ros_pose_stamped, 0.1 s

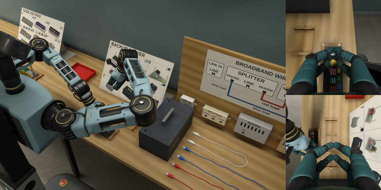R 454 -148 1011, -2 39 -92, 100 0 -2, 0, tips 19 -6 130, 19 7 131, -19 6 130, -19 -7 130. L 313 -171 863, -1 -54 -84, -100 1 0, 0, tips 19 8 130, 19 -5 131, -19 -15 131, -19 15 131. Base. Camera -301 -800 1872, 61 39 -69, 54 -84 0
right_pose: {position: {x: 0.4538, y: -0.1484, z: 1.0105}, orientation: {x: -0.694, y: -0.692, z: -0.135, w: 0.148}}
right_gripper: {position: 0.0000}
right_thumb: {thumb_x: 0.0186, thumb_y: -0.0058, thumb_z: 0.1303}
right_index: {index_x: 0.0186, index_y: 0.0073, index_z: 0.1305}
right_middle: {middle_x: -0.0186, middle_y: 0.0057, middle_z: 0.1302}
right_ring: {ring_x: -0.0186, ring_y: -0.0074, ring_z: 0.1304}
left_pose: {position: {x: 0.3134, y: -0.1713, z: 0.8632}, orientation: {x: 0.675, y: -0.681, z: 0.200, w: 0.202}}
left_gripper: {position: 0.0000}
left_thumb: {thumb_x: 0.0185, thumb_y: 0.0077, thumb_z: 0.1304}
left_index: {index_x: 0.0186, index_y: -0.0054, index_z: 0.1307}
left_middle: {middle_x: -0.0186, middle_y: -0.0153, middle_z: 0.1306}
left_ring: {ring_x: -0.0186, ring_y: 0.0151, ring_z: 0.1307}
base: {forward: 0.0000, left: 0.0000, turn_left: 0.000}

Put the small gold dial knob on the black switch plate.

right_pose: {position: {x: 0.4539, y: -0.1482, z: 1.0105}, orientation: {x: -0.694, y: -0.692, z: -0.134, w: 0.148}}
right_thumb: {thumb_x: 0.0186, thumb_y: -0.0039, thumb_z: 0.1295}
right_index: {index_x: 0.0186, index_y: 0.0036, index_z: 0.1292}
right_middle: {middle_x: -0.0186, middle_y: 0.0026, middle_z: 0.1287}
right_ring: {ring_x: -0.0186, ring_y: -0.0035, ring_z: 0.1291}
left_pose: {position: {x: 0.3142, y: -0.1704, z: 0.8559}, orientation: {x: 0.671, y: -0.677, z: 0.214, w: 0.213}}
left_thumb: {thumb_x: 0.0185, thumb_y: 0.0051, thumb_z: 0.1301}
left_index: {index_x: 0.0186, index_y: -0.0022, index_z: 0.1287}
left_middle: {middle_x: -0.0186, middle_y: -0.0099, middle_z: 0.1287}
left_ring: {ring_x: -0.0186, ring_y: 0.0103, ring_z: 0.1292}
base: {forward: 0.0000, left: 0.0001, turn_left: 0.000}
